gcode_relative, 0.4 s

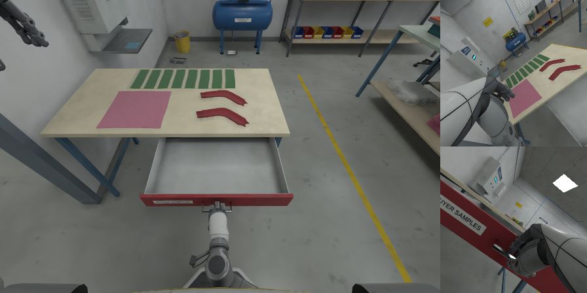R 399 21 742, 58 0 -82, 82 0 58, 8, tips 18 48 133, 26 71 137, 7 72 137, -11 71 132. L 529 419 1340, 0 0 -100, -100 2 0, 96, tips 10 5 134, 25 -107 136, 6 -108 135, -11 -108 131. Base. Head 0 50. Camera 130 3 1507, 64 0 -77, 0 -100 0

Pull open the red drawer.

T1 G91 G1 X-1.5 Y0.5 Z2.3 A0.0 B0.0 C0.0 S12.0
T1 M100 (thumb) -1.2 -3.0 0.1
T1 M100 (index) -1.2 4.6 -0.5
T1 M100 (middle) 0.2 3.2 -0.2
T1 M100 (ring) 0.0 3.5 0.3
T2 G91 G1 X11.9 Y-16.0 Z-40.7 A-0.1 B0.1 C-7.4 S63.9
T2 M100 (thumb) 2.7 -13.9 0.5
T2 M100 (index) -0.1 14.2 0.4
T2 M100 (middle) -0.1 14.5 0.0
T2 M100 (ring) 0.1 14.7 0.0
